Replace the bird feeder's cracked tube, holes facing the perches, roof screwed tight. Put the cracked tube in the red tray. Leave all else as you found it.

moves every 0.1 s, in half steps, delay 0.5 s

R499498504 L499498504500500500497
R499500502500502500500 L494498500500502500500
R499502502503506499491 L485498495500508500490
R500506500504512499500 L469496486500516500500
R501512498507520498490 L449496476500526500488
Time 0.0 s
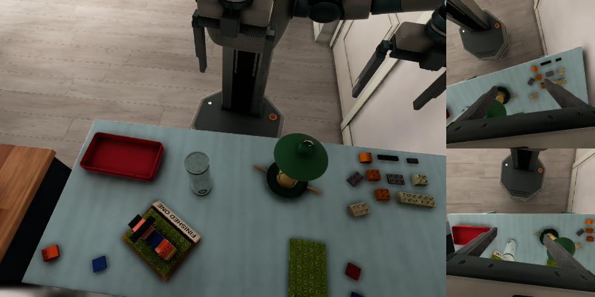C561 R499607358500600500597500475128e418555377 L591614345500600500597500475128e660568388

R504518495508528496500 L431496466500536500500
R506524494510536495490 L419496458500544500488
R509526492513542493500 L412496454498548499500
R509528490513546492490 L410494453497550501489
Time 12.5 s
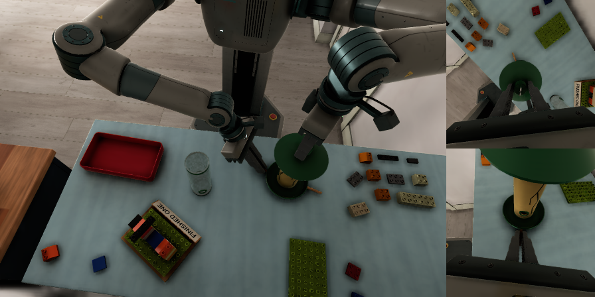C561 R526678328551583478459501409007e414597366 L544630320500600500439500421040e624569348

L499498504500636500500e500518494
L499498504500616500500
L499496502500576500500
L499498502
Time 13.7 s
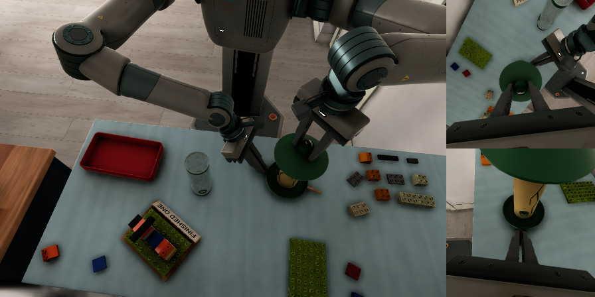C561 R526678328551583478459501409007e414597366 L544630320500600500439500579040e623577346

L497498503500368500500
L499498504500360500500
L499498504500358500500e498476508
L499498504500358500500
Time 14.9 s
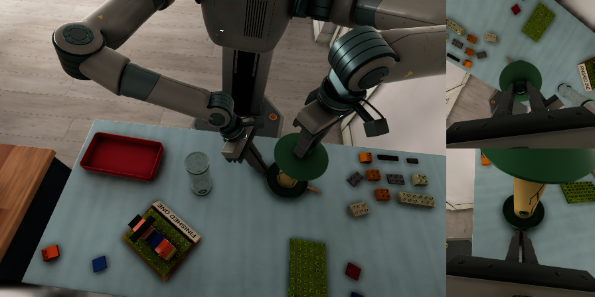C561 R526678328551583477459500409007e414597366 L544630320500600500424500435032e624570348

L497498501500358500500e491470510
L497498501500358500500
L497498503500358500500e489470509
L497498503500356500500
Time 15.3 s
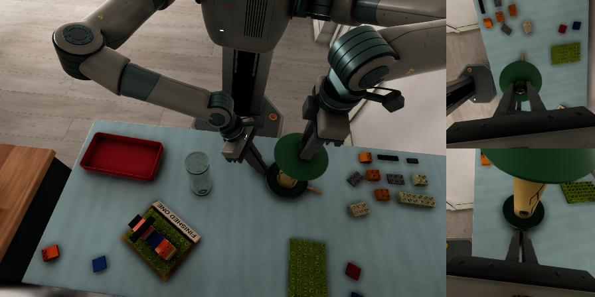C561 R526678328551583477459500409007e414597366 L544630320500600500497500400032e624565350

L497498503500358500500e488468511
L497498501502358501500
L497498501502358501500e486464512
L497498501500356500500
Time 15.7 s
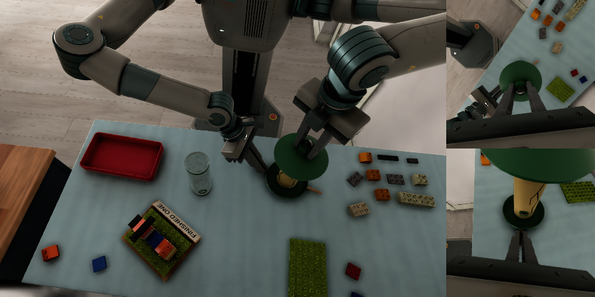C561 R526678328551583477459500409007e414597366 L544630320500600500571500430032e623561352

L497498503500356500500
L499498504500358500500e483464516
L499498502500358500500
L499498504500358500500e478458518
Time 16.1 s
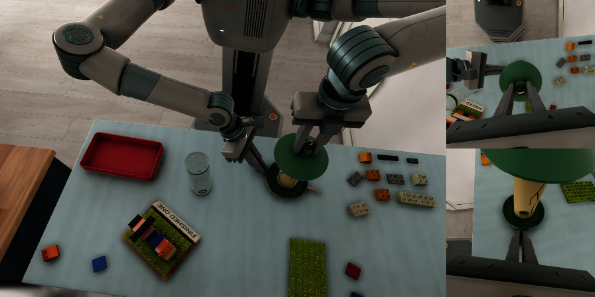C561 R526678328551583477459500409007e414597366 L544630320500600500600500505032e621555354

L497498501500358500500
L499498502500378500500
L499498502500422500500
hold
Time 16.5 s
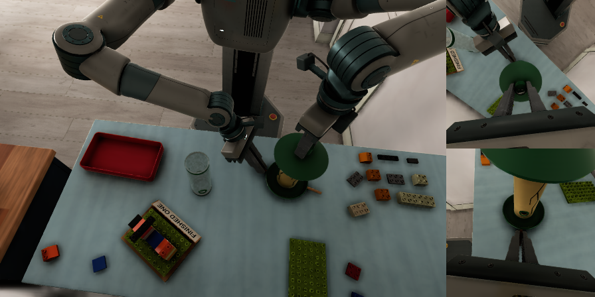C561 R526678328551583477459500409007e414597366 L544630320500600500564500577032e620549357

hold
hold
hold
L499498504500500500510
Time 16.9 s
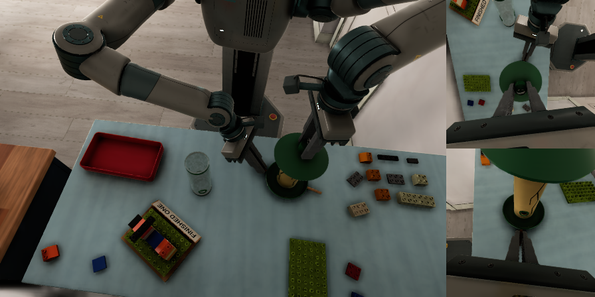C561 R526678328551583477459500409007e414597366 L544629320500600500492500600032e617542360

L497498503500500500509
hold
hold
L499498502500520500500e495504494
L499498502500564500500
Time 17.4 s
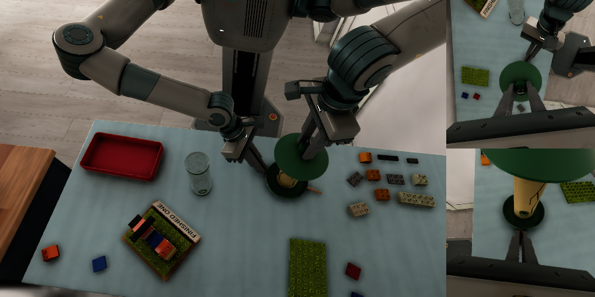C561 R526678328551583478459500409007e414597366 L544629320500600500483500599032e616541361

R499498502498500499500 L499498502500606500500e520554471
L499498502500632500500
L499500502500640500500
L499498502500642500500
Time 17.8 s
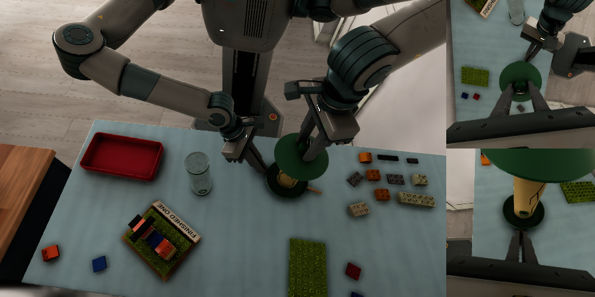C561 R526678328551583478459500409007e414597366 L544630320499600500483500599041e616541361

L499498504500642500500e508540480
L499498504498642499500
L499498504500642500500
L499498504500642500500e503532482
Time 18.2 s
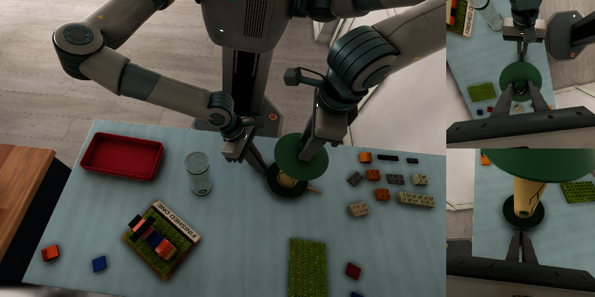C561 R526678328551583477459500409007e414597366 L544629320500600500521500598041e619547358

L499498502500642500500
L497498501500642500500
L499498502500642500500e502530486
L499498502500642500500
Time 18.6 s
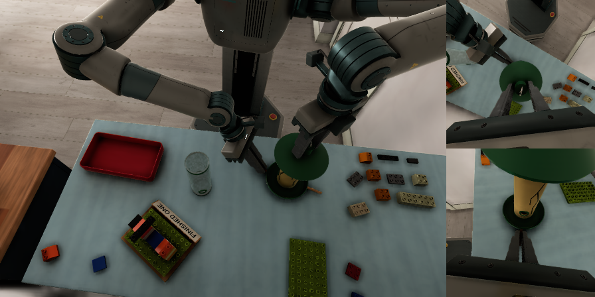C561 R526678328551583477459500409007e414597366 L544630320500600500591500542041e621555354

L499498504500642500500
L497498503500642500500e500530485
L499498502500642500500
L499498502499640502500e500514494
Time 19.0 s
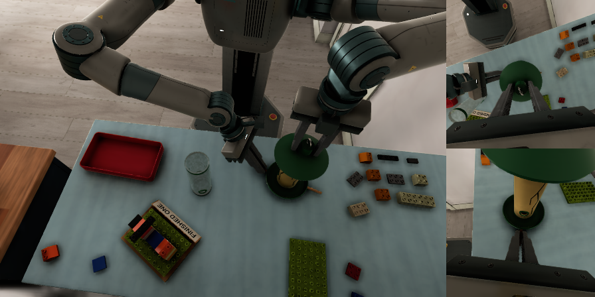C561 R526678328551583477459500409007e414597366 L544630320500600500592500462041e623560352

L499498502499638502500
L497498503497638501500e498514493
L497498503498640499500
L497498501498642499500e499518491
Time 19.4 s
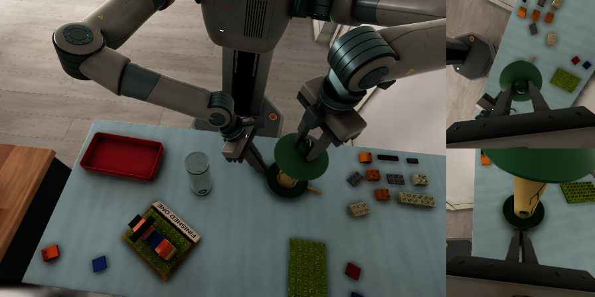C561 R526678328551583477459500409007e414597366 L544630320500600500534500406041e623565350

L499498502500642500500
L499498502500642500500
L499496504500642500500e497526489
L499498504500642500500
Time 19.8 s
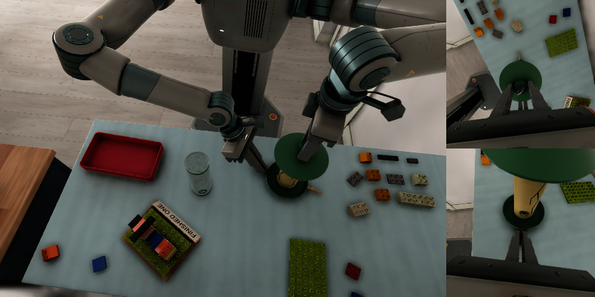C561 R526678328551583477459500409007e414597366 L544630320500600500456500410041e624568349

L499498502500644500500e497522491
L499498502500644500500
L499498502500626500500
L499498504500582500500
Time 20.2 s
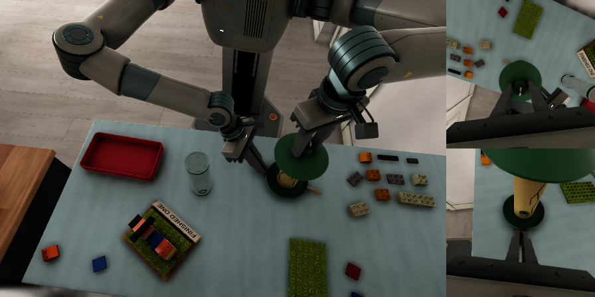C561 R526678328551583477459500409007e414597366 L544629320500600500404500471041e624572347

L499498504500540500500
hold
L497498501500502500460
hold
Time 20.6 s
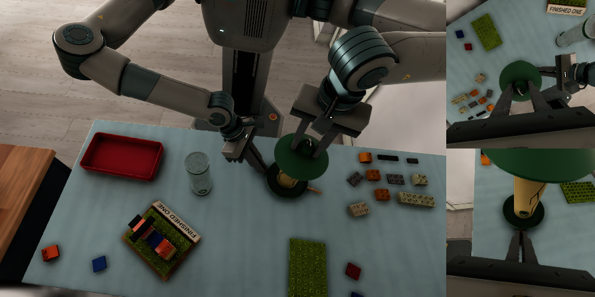C561 R526678328551583477459500409007e414597366 L544629320500600500414500551041e623576346

hold
hold
L499496504500482500500e499492502
L499496504500440500500
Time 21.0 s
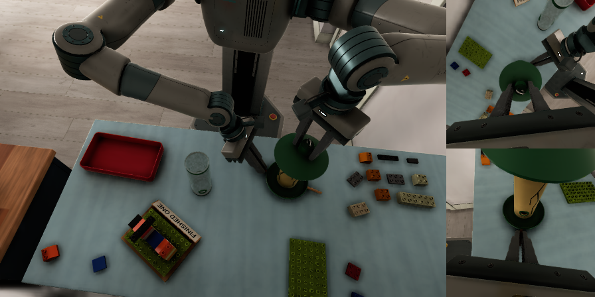C561 R526678328551583477459500409007e414597366 L544630320500600500438500579041e623578345

L499496504500398500500
L497496503500370500500e500480506
L497498503500362500500
L497498503500358500500e498474508
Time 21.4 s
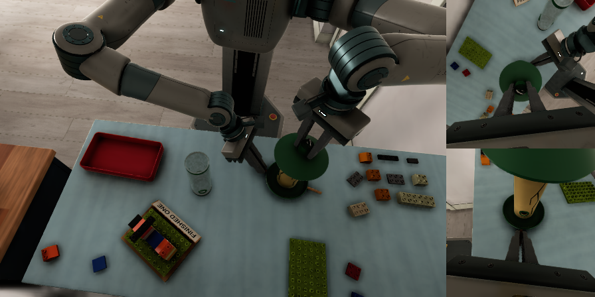C561 R526678328551583477459500409007e414597366 L544630320500600500438500579031e623578345

L497498503500358500500
L499498504500358500500
L499498504500358500500e496476507
L499498504500358500500
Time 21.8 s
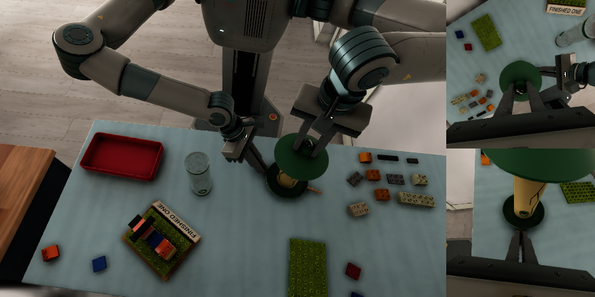C561 R526678328551583477459500409007e414597366 L544630320500600500406500533031e624576346

L497498503501358498500
L497498503501358498500e492474506
L497498501500358500500
L499498502500356500500e493468510
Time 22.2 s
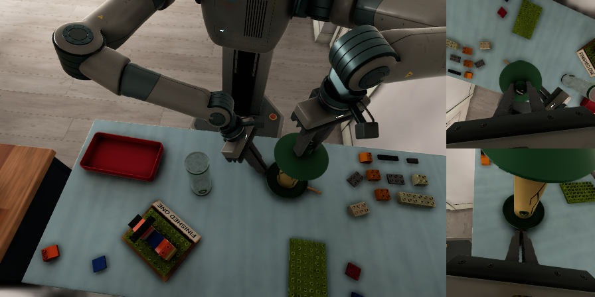C561 R526678328551583477459500409007e414597366 L544629320500600500412500453031e624572348

L499498504500358500500
L497498503502358501500
L497498503502358501500e489474507
L497498503502358501500
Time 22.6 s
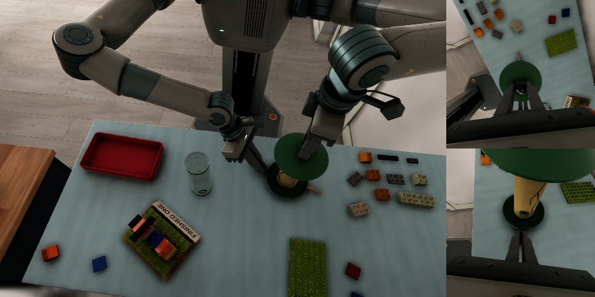C561 R526678328551583477459500409007e414597366 L544629320500600500475499403031e624567349

L497498503502358501500
L497498503502358501500e489470509
L497498503502356501500
L497496503502356501500
